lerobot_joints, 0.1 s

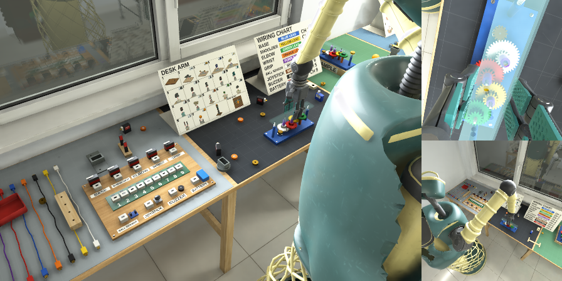R joints 128 0 5 112 -14 -16 90, 666 -179 107, 0 0 -100, 96 30 0, 43. Torso joints 704. Base. Camera -362 565 1017, 71 -25 -66, -33 -94 0
{"j1.pos": 127.7, "j2.pos": -0.2, "j3.pos": 4.9, "j4.pos": 112.2, "j5.pos": -14.3, "j6.pos": -16.0, "j7.pos": 89.7, "grip.pos": 39, "t1.pos": 704.0, "forward.pos": 0.0, "left.pos": 0.0, "turn_left.pos": 0.0}

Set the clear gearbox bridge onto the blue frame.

{"j1.pos": 127.4, "j2.pos": -0.3, "j3.pos": 4.8, "j4.pos": 112.1, "j5.pos": -14.0, "j6.pos": -15.8, "j7.pos": 89.5, "grip.pos": 36, "t1.pos": 703.5, "forward.pos": 0.0, "left.pos": 0.0, "turn_left.pos": 0.0}
